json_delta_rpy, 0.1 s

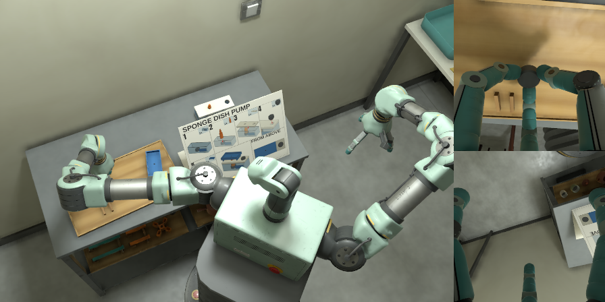R 482 -173 1140, 0 0 -100, 0 100 0, 142, tips 0 -82 147, 71 41 147, -71 41 147. L 61 651 863, 0 0 -100, 100 -5 0, 21, tips 0 18 145, 16 -10 145, -15 -9 144. Base. Camera -441 -21 2477, 44 17 -88, 43 -90 4

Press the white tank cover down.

{"left": {"position": {"x": 18.9, "y": -9.7, "z": 10.3}, "rotation": {"roll": 0.0, "pitch": 0.0, "yaw": -1.3}, "grip": 0.04}}
